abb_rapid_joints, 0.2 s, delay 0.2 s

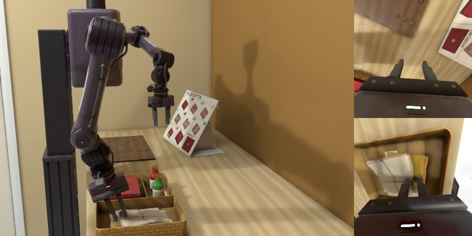R joints 36 93 -141 115 35 -18 -13, 80 -416 40, 30 -1 -95, -95 3 -30, 20. L joints 90 54 -114 129 -70 -15 91, 324 190 187, 1 0 -100, 95 32 1, 50. Torso joints 853. Base. Camera 5 -1583 573, 21 96 -20, 98 -22 -1
T_ROB_R: MoveAbsJ [35.9,93.3,-141.1,114.8,34.9,-18.3,-13.3], vmax, fine, tool0;
T_ROB_R: g_MoveTo 20.5;
T_ROB_L: MoveAbsJ [90.1,53.7,-114.3,128.8,-70.1,-15.3,90.9], vmax, fine, tool0;
T_ROB_L: g_MoveTo 50.3;
Set_torso [852.7];
Set_base [0.0,0.0,0.0];

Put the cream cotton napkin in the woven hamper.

T_ROB_R: MoveAbsJ [27.8,97.6,-128.2,118.0,21.7,-19.6,-10.7], vmax, fine, tool0;
T_ROB_L: MoveAbsJ [90.0,53.7,-114.4,128.7,-70.0,-15.4,90.8], vmax, fine, tool0;
Set_base [-0.2,0.0,0.0];
